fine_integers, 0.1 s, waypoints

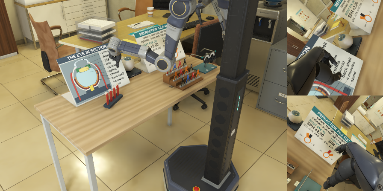R 349 -349 348, 0 0 -100, 100 0 0, 96, tips 15 -12 123, 21 106 124, 4 106 125, -13 107 122, -28 104 102. L 546 208 177, 18 -7 -98, -67 72 -17, 12, tips 15 -27 124, 15 -65 125, 6 -43 74, -10 -40 66, -21 -39 60. Base. Camera -599 1264 891, 56 -64 -52, -76 -65 -2
34865,-34860,34825,-22195,-22191,0,9600,1494,-1203,12307,2112,10563,12425,394,10632,12533,-1255,10667,12163,-2816,10435,10223,54562,20781,17685,-11125,27822,-2012,1211,1484,-2675,12423,1535,-6466,12521,580,-4305,7414,-986,-4027,6607,-2116,-3906,5977,0,0,0

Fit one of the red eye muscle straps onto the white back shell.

34870,-34867,34818,-22206,-22198,-1,9600,1492,-1200,12307,2113,10562,12425,393,10631,12533,-1256,10666,12164,-2816,10434,10224,51353,27434,16813,-8724,29160,-1335,1039,1478,-2859,12455,1524,-6473,12557,579,-4400,7371,-1020,-4004,6627,-2080,-3907,5986,48,-50,-4
